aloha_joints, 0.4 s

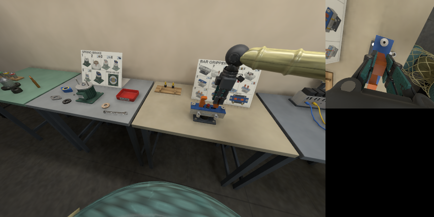R joints 121 45 70 109 -69 -85 -31, 684 -166 159, 0 0 -100, -100 -2 0, 23. Torso joints 536. Base. Camera 132 20 531, 72 18 -67, 24 -97 0
[2.107, 0.784, 1.224, 1.911, -1.204, -1.490, -0.545, 0.21, 0.536, 0.000, 0.000, 0.000]

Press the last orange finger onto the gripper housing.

[2.099, 0.785, 1.213, 1.917, -1.215, -1.474, -0.543, 0.01, 0.536, 0.000, 0.000, 0.000]
